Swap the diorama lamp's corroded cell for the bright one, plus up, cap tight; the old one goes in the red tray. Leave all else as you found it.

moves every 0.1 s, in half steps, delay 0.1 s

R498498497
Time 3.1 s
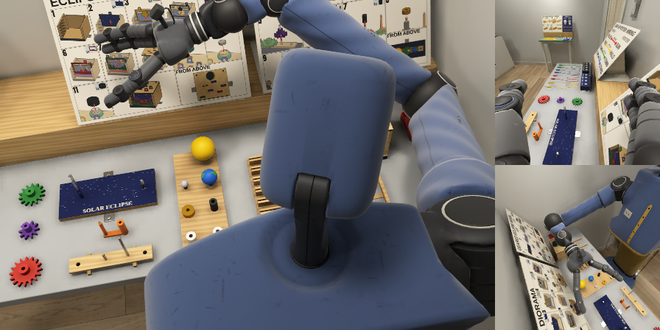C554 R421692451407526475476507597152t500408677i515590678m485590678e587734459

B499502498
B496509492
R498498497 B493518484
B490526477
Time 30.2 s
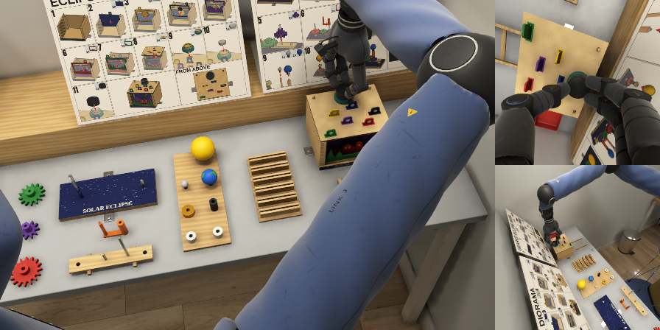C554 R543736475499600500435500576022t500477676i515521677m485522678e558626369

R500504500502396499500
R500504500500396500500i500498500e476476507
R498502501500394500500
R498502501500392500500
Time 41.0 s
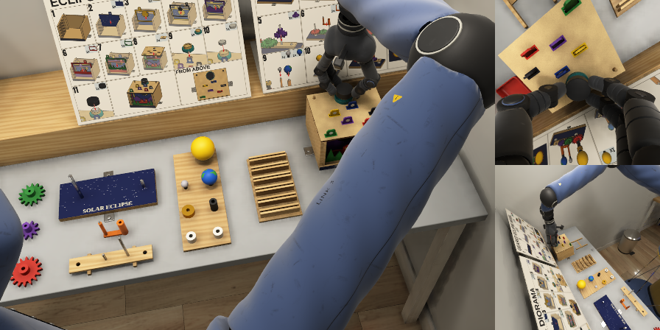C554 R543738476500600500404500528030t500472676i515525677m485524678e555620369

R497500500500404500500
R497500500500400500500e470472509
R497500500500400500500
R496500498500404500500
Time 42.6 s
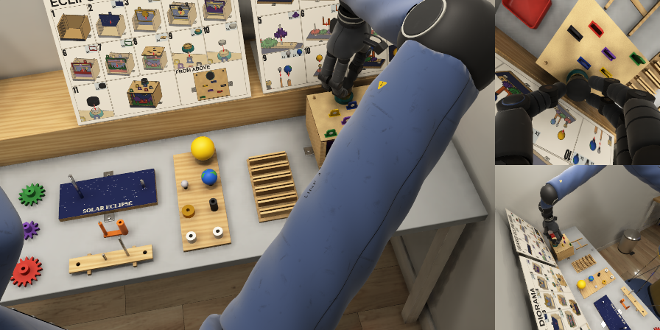C554 R540730475500600501430500428030t500472676i515525677m485525678e552612368

R429474486499520498500e497510507
R419484486499532498500e491506511
R416494485498538501500e490510514
R416496485498538501500e485502513
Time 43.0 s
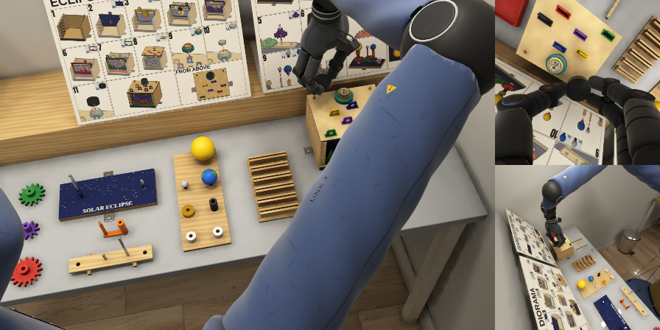C554 R525727473501600501417501444030t500472676i515525677m485525678e551613368

R420498483498536501500e482500515
R418498484500536500500
R421508485500538500500
R424520485498536501500
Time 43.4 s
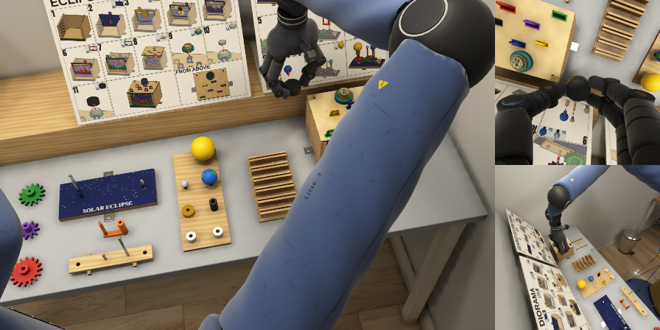C554 R506729469501600500404501472030t500472676i515525677m485525678e548613371

R430544488498526501500
R440570488498516501500
R463588492500508500500e500554527
R482598495e504560524
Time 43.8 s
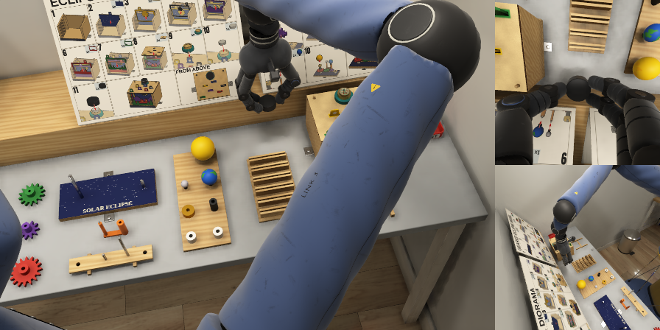C554 R496745467501600499401501483030t500472676i515525677m485525678e547622377

R493600497e513576522
R496594498501500502500e517580520
R499578498
R499560498
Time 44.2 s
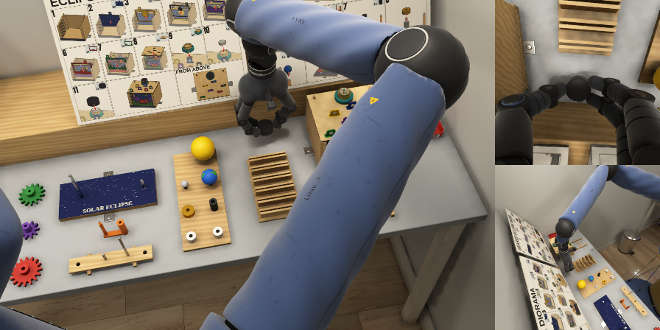C554 R496762467500600499401500483030t500472676i515525677m485525678e549636381

R498540497
R496526498
R497512500
hold
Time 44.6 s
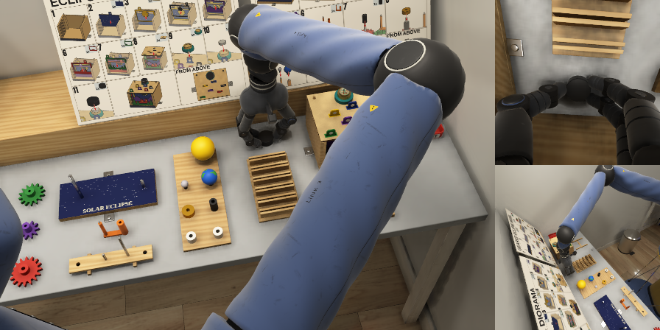C554 R496769467500600500401500483030t500472676i515525677m485525678e549641382

hold
Rt500505498i500497499m500497499
Rt500499500i500499500m500499500
Rt500498500i500501500m500501500
Rt500497500i500503500m500503500
Rt500497500i500504500m500504500
Rt500497500i500504500m500504500
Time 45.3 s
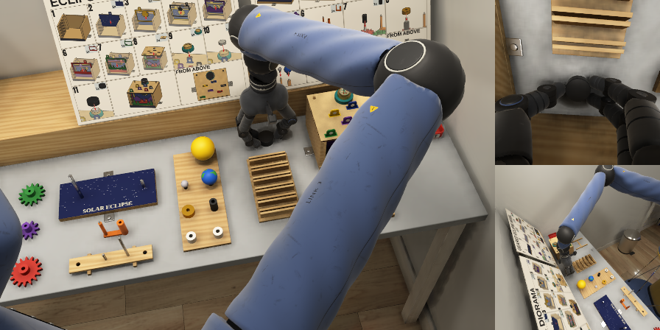C554 R496769467500600500401500483036t500469676i515528677m485527677e549641382

R499498498t500497500m500504500
Ri500503500
R499490498t500498500m500503500
R499474498t500498501m500502501
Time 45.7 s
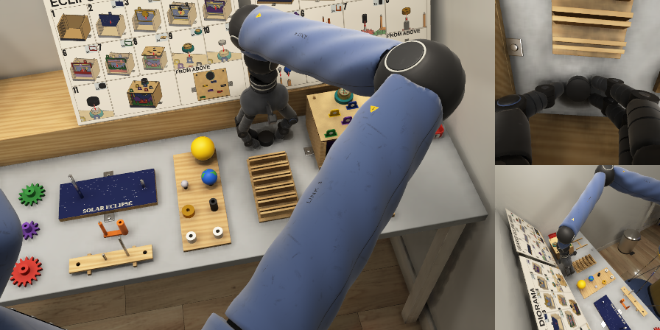C554 R496769467500600500401500483042t500466676i515531677m485530677e550641382

R497450500t500500501m500502500
R497432500m500501500e494462492
R497416500t500501500e492450489
R499404498e492446486
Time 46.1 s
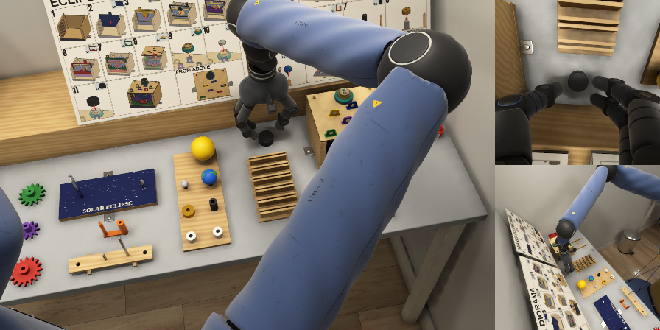C554 R496753467500600500401500483043t500466677i515532677m485532678e549632379

R503396500i500500501e493446483
R510396503e492446481
R522406504
R536426506e497462482
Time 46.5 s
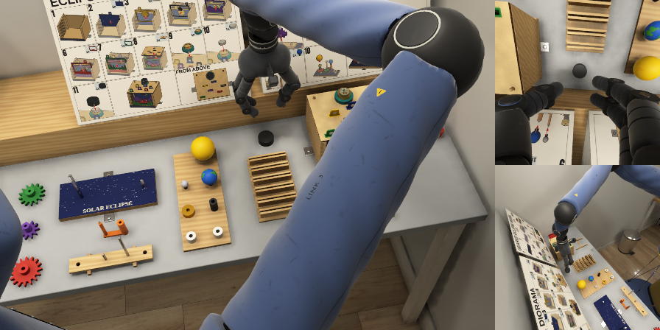C554 R500733468500600500401500483043t500466677i515532678m485532678e549620374

R543452509e491460484
R540470508e489464488
R528482505e494482495
hold
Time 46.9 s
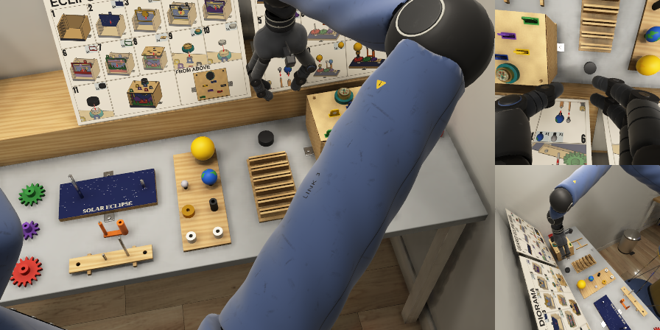C554 R507727469500600500401500483043t500466677i515532678m485532678e548612371

R500496500
hold
hold
Rt500497501i500503500m500503501
Rt500483505i500517504m500517505
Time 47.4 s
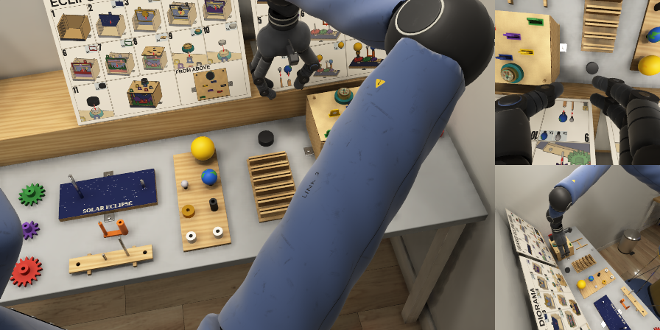C554 R508727469500600500401500483044t500466677i515532678m485532678e548612371

Rt500467505i500538504m500535505
Rt500452500i500544501m500549500
Rt500462496i500539495m500536496
Ri500523495m500524495
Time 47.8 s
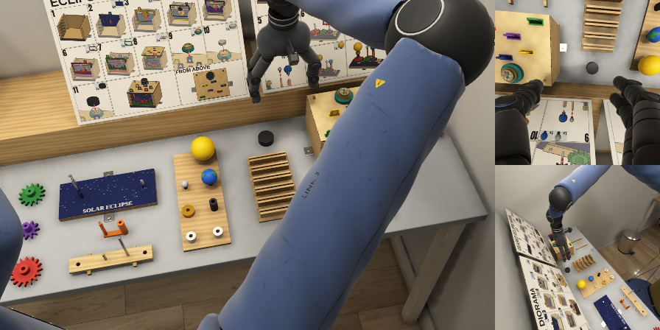C554 R508727469500600500401500483145t500415679i515583680m485583680e548612371

Rt500489497i500512497
Rt500493498
hold
R504498499t500509500i500491500m500491500
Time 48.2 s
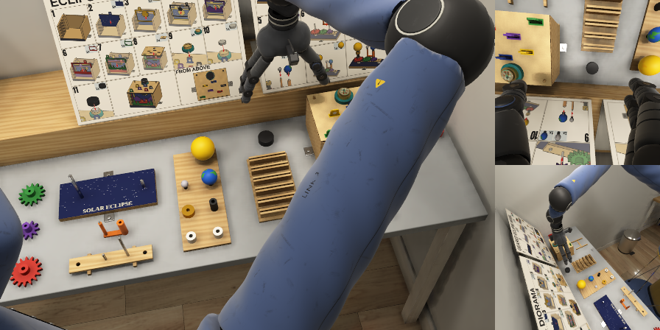C554 R508727469500600500401500483152t500407677i515590678m485590678e548612371

R518498502t500514500i500488500m500488500
R536496506i500489499m500490499
R552496508t500508499i500490499m500490499
R566498510t500506500i500489500m500489500
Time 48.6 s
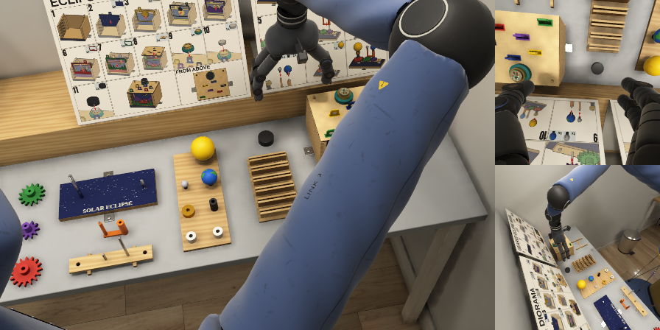C554 R517727471500600500401500483129t500423677i515574678m485574678e550613370

R578498514t500507500i500488500m500488500
R584500515502502499500t500507500i500488500m500488500e512510496
R586502515t500507500i500488500m500489500e510510498
R578506514t500507500i500488500m500488500
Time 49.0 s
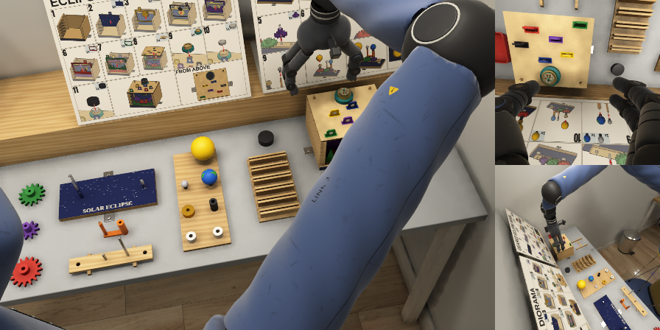C554 R533728474500600500401500484108t500431677i515561678m485561678e553614368

R563516510t500508500i500488500m500488500
R541526506t500509499i500488497m500488499
R517532500t500509500i500488492m500488493
R502524499t500510500i500487486m500488487
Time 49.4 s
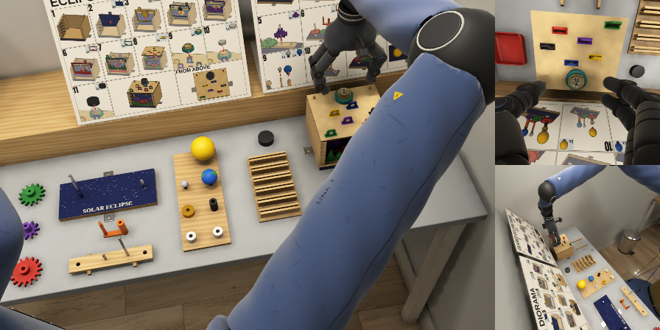C554 R543734475500600500401500484078t500442677i515542672m485543674e555618368

Rt500510500i500488486m500488484
Rt500510498i500489491m500489489
Rt500512490i500491496m500490495
R497498500t500512485i500498499m500497499
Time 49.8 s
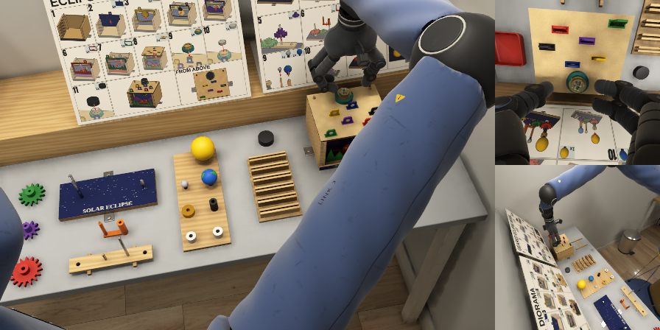C554 R543734475500600500401500484052t500455673i515530661m485530660e555619368

Rt500511485i500497499m500496499
Rt500509491
Rt500507497m500498500
Rt500503501
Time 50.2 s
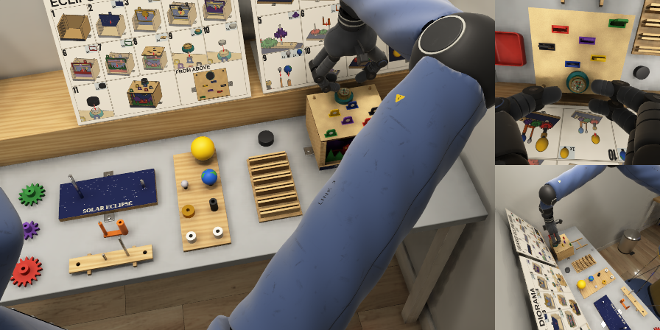C554 R543735475500600500401500484036t500468658i515527660m485527660e555619369

R497506500t500496504i500498500m500498500
R497518500t500501500i500499500m500499500
R499524498t500504498
R499522498i500501500m500501500
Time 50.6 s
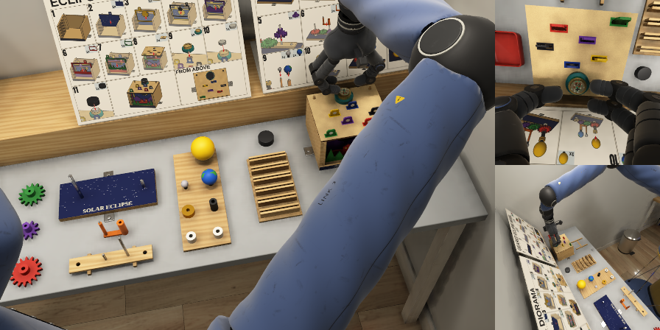C554 R543738475500600500401500484034t500469660i515526660m485526660e556622369

R499516498500500500500
R497512500
R497506500
hold
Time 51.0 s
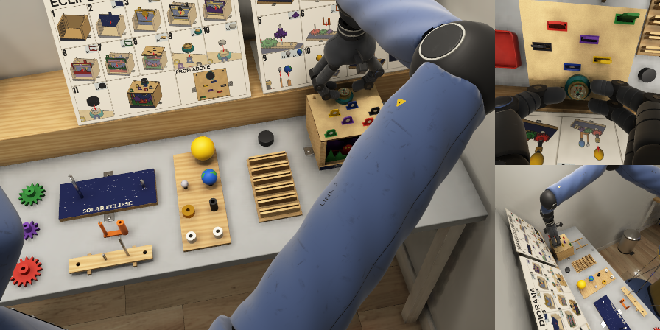C554 R543742476500600500401500484033t500472659i515527660m485527660e556624370

hold
Rt500503500i500497500m500497500
Rt500504500i500495500m500495500
Rt500504500m500495500
Rt500503500i500495500m500495500
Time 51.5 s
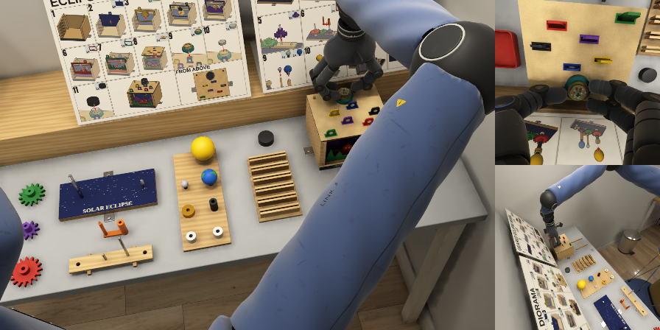C554 R543742476500600500401500484024t500476659i515522660m485522660e557624370

Rt500503500i500495500m500495500
Rt500503500i500495500m500495500
Rt500503500i500495500m500495500
Rt500504500i500495500m500495500
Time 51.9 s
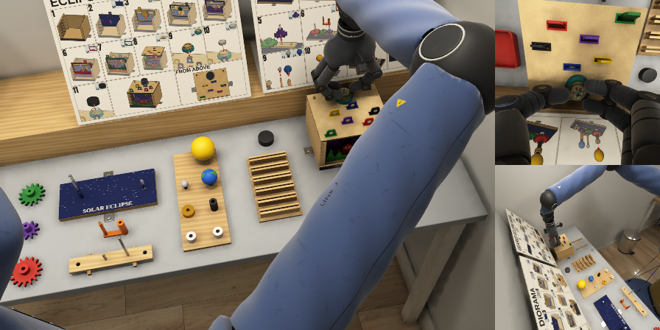C554 R543742476500600500401500484016t500479659i515517660m485517660e557624370

Rt500504500i500495500m500495500
Rt500501500i500499500m500499500
Rt500501499i500499499m500499499
Rt500503497i500497498m500497498
Rt500505497i500496498m500496498
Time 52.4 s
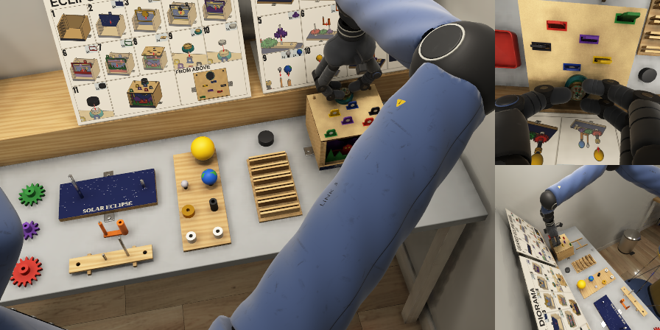C554 R543742476500600500401500484013t500480659i515515660m485515660e556624370

Rm500496498
Rt500506497i500495498m500495498
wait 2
R499490498500504500500
R499478498500510500500
R502462499500518500500e491488501
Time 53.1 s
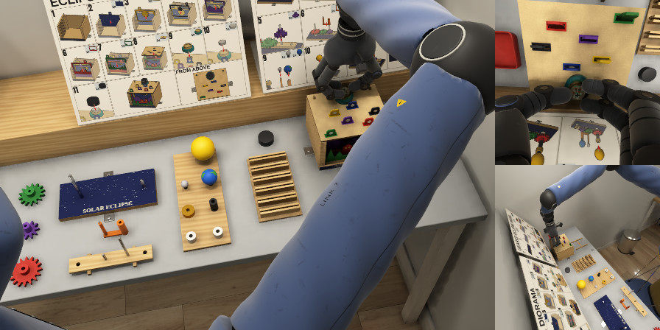C554 R543740476500600500401500487012t500480659i515515660m485515661e557623369

R507452500500524500500
R528454498499530498500
R553468495499536498500
R569484493500538500500
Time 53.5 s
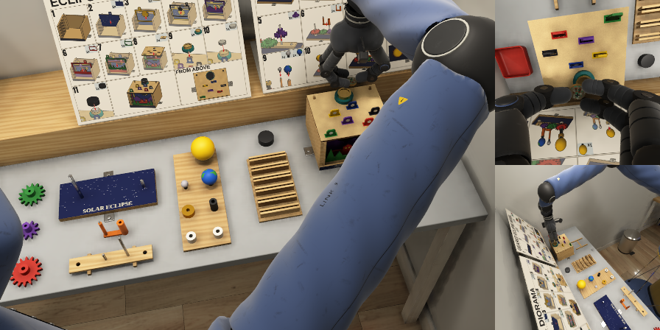C554 R550732475500600500400500509012t500480659i515515660m485515661e557620367

R573492493500538500500
R571496494500538500500
R569496493499538498500
R569496493499538498500
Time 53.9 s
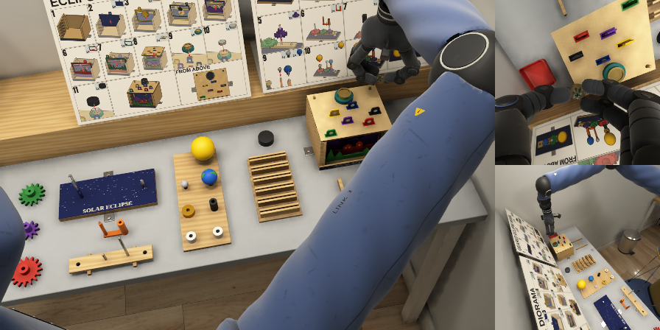C554 R568731474499600500408500540012t500480659i515515660m485515661e562624365

R570496492500538497500e508520501
R572498491500538497500e507520503
R571498494500536497500e504526509
R567508495500536500500e504534512
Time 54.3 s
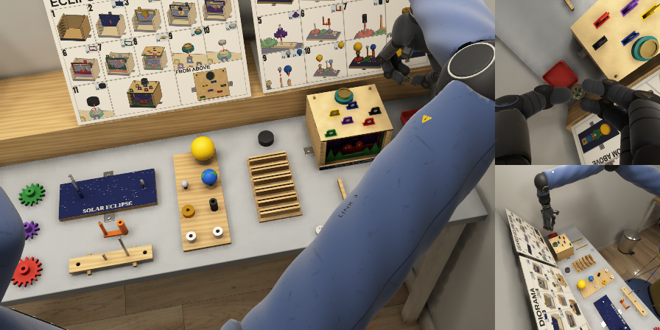C554 R583731472500600500423500564012t500480659i515515660m485515661e564628364

R563524495500536500500
R549556493499522498500
R531580495500508497500
R515588497
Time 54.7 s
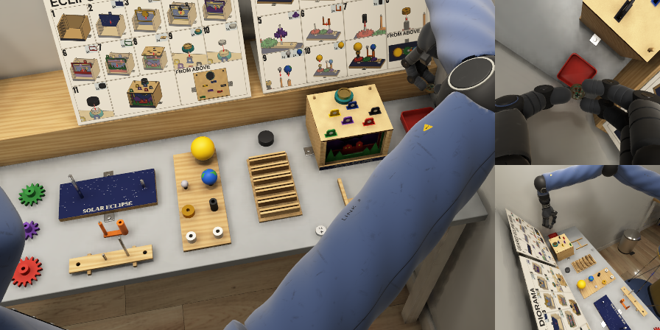C554 R593743472499600499433500574012t500480659i515515660m485515661e567637366

R503578498
R496558498
R496540498
R498518497
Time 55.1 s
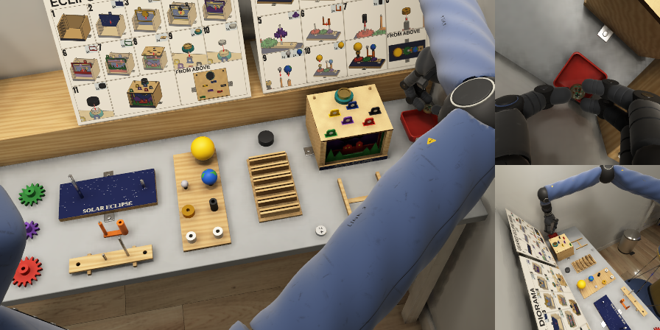C554 R593756472500600500432500574012t500480659i515515660m485515661e569645367

R498504497
hold
hold
hold
hold
